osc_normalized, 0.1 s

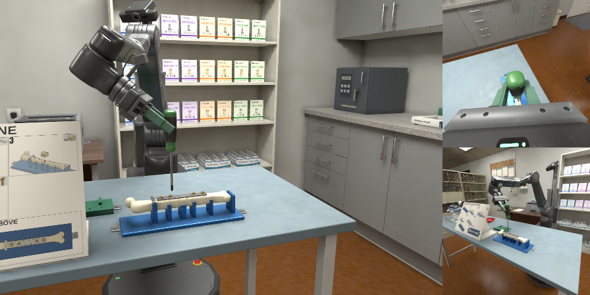R 670 -92 1097, 24 75 -62, 96 -29 1, 33. Base. Camera 1485 -268 1227, -91 35 -21, 35 94 1

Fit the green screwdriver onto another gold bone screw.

[-0.003, -0.012, -0.019, 0.000, 0.001, 0.007, 1.00, 0.000, 0.000, 0.000]
